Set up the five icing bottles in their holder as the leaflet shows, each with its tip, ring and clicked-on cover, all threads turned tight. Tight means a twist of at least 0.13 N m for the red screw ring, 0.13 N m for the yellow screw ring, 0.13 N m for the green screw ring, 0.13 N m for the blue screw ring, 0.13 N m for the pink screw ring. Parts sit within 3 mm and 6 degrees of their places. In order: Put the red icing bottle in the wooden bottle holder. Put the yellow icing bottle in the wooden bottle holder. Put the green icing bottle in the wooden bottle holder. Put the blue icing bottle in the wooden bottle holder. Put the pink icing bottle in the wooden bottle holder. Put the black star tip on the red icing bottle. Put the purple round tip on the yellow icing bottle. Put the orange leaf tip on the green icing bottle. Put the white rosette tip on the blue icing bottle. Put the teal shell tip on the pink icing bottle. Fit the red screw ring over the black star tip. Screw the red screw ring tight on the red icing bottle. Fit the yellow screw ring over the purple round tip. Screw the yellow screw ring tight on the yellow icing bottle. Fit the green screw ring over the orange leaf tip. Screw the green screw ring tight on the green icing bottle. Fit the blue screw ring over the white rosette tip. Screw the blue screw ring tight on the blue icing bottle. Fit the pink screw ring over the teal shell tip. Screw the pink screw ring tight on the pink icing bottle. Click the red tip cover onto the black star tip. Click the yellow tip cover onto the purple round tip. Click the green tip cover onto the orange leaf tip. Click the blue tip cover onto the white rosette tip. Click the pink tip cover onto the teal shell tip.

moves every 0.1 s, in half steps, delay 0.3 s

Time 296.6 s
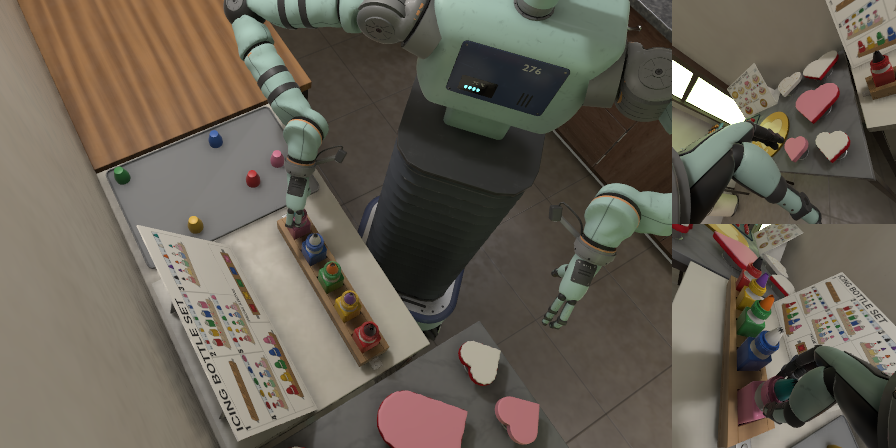C564 R496758383501600500465501406029t512518604i518560605m503560605e466692467 L614723327500600500530500595081t513510603i518411604m503410605e694660346

R502502502502552502500
R500500502502538502500t509530489e553556481
R500500502500520502500
hold
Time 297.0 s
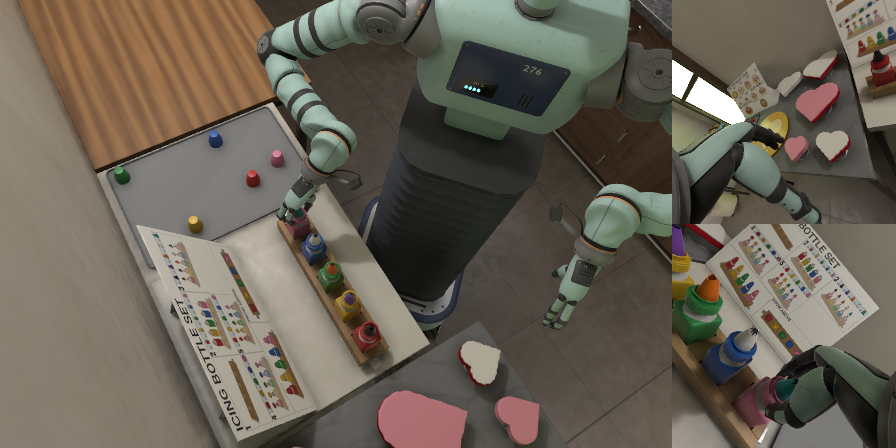C564 R496758383501600500419500442029t509518604i518560605m504561605e481718465 L614723327500600500530500595081t513510603i518411604m503410605e694660346

Rt512530489
hold
hold
Rt507519495i499488497m500493498
